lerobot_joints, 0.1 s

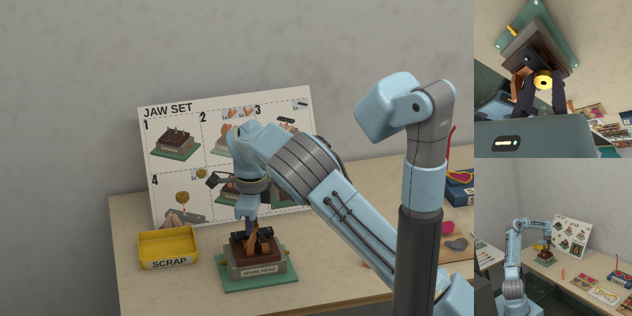R joints -52 48 -45 82 14 77 93, 583 262 923, -1 0 -100, 91 -40 -1, 27. Torso joints 463. Base. Camera -777 531 1877, 85 -15 -50, -20 -98 -4
{"j1.pos": -51.9, "j2.pos": 48.2, "j3.pos": -45.2, "j4.pos": 82.1, "j5.pos": 13.9, "j6.pos": 76.9, "j7.pos": 93.1, "grip.pos": 37, "t1.pos": 463.4, "forward.pos": 0.0, "left.pos": 0.0, "turn_left.pos": 0.0}

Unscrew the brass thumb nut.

{"j1.pos": -47.5, "j2.pos": 45.9, "j3.pos": -36.3, "j4.pos": 80.9, "j5.pos": 8.5, "j6.pos": 74.5, "j7.pos": 71.0, "grip.pos": 0, "t1.pos": 463.3, "forward.pos": 0.0, "left.pos": 0.0, "turn_left.pos": 0.0}
